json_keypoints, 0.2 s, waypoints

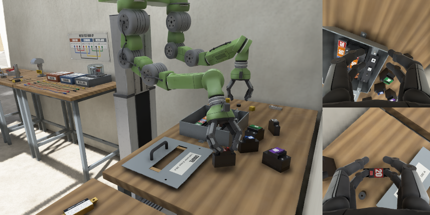R 609 -362 91, 40 -42 -81, -73 -68 0, 31, tips 19 -24 147, 18 23 147, -18 26 148, -18 -26 148. L 505 81 142, 1 -1 -100, 94 34 1, 53, tips 18 34 147, 18 -34 147, -18 -34 147, -18 34 146. Base. Camera 853 -1061 485, -56 76 -32, 81 58 -4
{"right": {"points": [560.8, -311.9, 188.3, 627.3, -345.1, 90.7, 590.2, -379.9, 90.5], "thumb": [18.5, -23.5, 146.6], "index": [18.4, 23.3, 146.8], "middle": [-18.4, 26.2, 147.6], "ring": [-18.4, -26.3, 147.9]}, "left": {"points": [503.4, 81.8, 262.2, 539.0, 93.3, 142.5, 470.9, 68.3, 141.9], "thumb": [18.4, 34.1, 146.6], "index": [18.4, -34.5, 146.8], "middle": [-18.4, -33.7, 146.8], "ring": [-18.4, 33.9, 146.3]}, "base": [0.0, 0.0, 0.000]}

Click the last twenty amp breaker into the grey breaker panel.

{"right": {"points": [560.0, -311.7, 206.4, 625.9, -345.2, 108.7, 589.6, -379.2, 108.6], "thumb": [18.5, -22.5, 146.6], "index": [18.4, 22.3, 146.8], "middle": [-18.4, 18.2, 146.6], "ring": [-18.4, -18.3, 145.9]}, "left": {"points": [502.7, 82.1, 262.3, 538.5, 93.6, 142.7, 470.2, 68.6, 142.0], "thumb": [18.4, 34.5, 146.3], "index": [18.4, -34.6, 146.3], "middle": [-18.4, -34.1, 146.8], "ring": [-18.4, 33.6, 146.4]}, "base": [-0.1, 0.0, 0.000]}
